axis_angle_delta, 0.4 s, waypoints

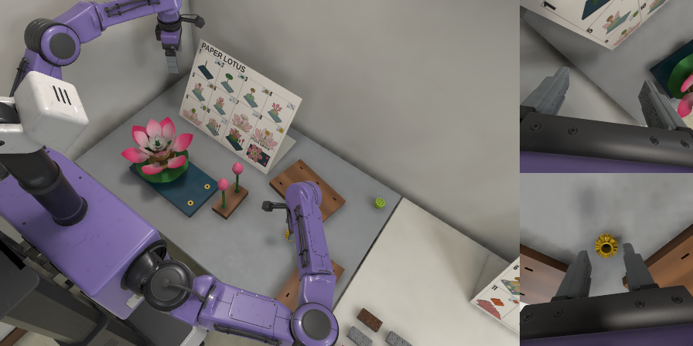R 446 -336 60, 0 0 -100, 75 66 0, 44. L 620 276 258, 0 0 -100, -80 -59 0, 94. Base. Camera -4 -458 1085, 46 26 -85, 59 -80 7

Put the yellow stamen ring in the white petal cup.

right position: 0.1 -0.3 -3.3; rotation: -0.81 -0.59 -0.05 0.3
left position: 0.0 0.0 0.0
base: 0.0 0.0 0.0
